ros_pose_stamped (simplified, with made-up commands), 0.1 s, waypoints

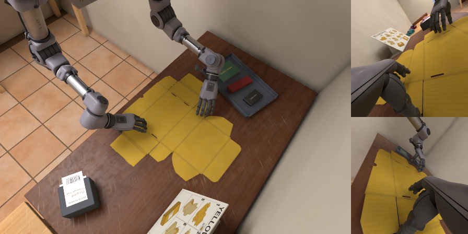R 288 -157 821, 10 16 -98, 49 85 19, 96, tips 14 -13 123, 26 105 124, 5 106 125, -16 106 122, -40 102 103. L 441 166 821, 10 -17 -98, -49 85 -19, 96, tips 13 13 122, 26 -105 124, 5 -106 125, -16 -106 122, -40 -102 103. Base. Camera 729 -385 1769, -31 38 -87, 72 69 5
right_pose: {position: {x: 0.2880, y: -0.1567, z: 0.8213}, orientation: {x: 0.256, y: 0.962, z: 0.089, w: 0.026}}
right_gripper: {position: 0.0960}
right_thumb: {thumb_x: 0.0140, thumb_y: -0.0134, thumb_z: 0.1225}
right_index: {index_x: 0.0259, index_y: 0.1054, index_z: 0.1244}
right_middle: {middle_x: 0.0050, middle_y: 0.1063, middle_z: 0.1253}
right_ring: {ring_x: -0.0161, ring_y: 0.1062, ring_z: 0.1217}
right_little: {little_x: -0.0397, little_y: 0.1020, little_z: 0.1032}
left_pose: {position: {x: 0.4413, y: 0.1662, z: 0.8215}, orientation: {x: -0.255, y: 0.962, z: -0.093, w: 0.025}}
left_gripper: {position: 0.0960}
left_thumb: {thumb_x: 0.0127, thumb_y: 0.0134, thumb_z: 0.1224}
left_index: {index_x: 0.0259, index_y: -0.1054, index_z: 0.1244}
left_middle: {middle_x: 0.0050, middle_y: -0.1062, middle_z: 0.1253}
left_ring: {ring_x: -0.0161, ring_y: -0.1063, ring_z: 0.1217}
left_little: {little_x: -0.0397, little_y: -0.1020, little_z: 0.1032}
base: {forward: 0.0000, left: 0.0000, turn_left: 0.000}

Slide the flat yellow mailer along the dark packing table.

right_pose: {position: {x: 0.2640, y: -0.1562, z: 0.8211}, orientation: {x: 0.263, y: 0.960, z: 0.092, w: 0.024}}
right_thumb: {thumb_x: 0.0150, thumb_y: -0.0120, thumb_z: 0.1231}
left_pose: {position: {x: 0.4241, y: 0.1607, z: 0.8214}, orientation: {x: -0.263, y: 0.960, z: -0.091, w: 0.025}}
left_thumb: {thumb_x: 0.0150, thumb_y: 0.0120, thumb_z: 0.1231}
base: {forward: -0.0004, left: 0.0002, turn_left: 0.000}
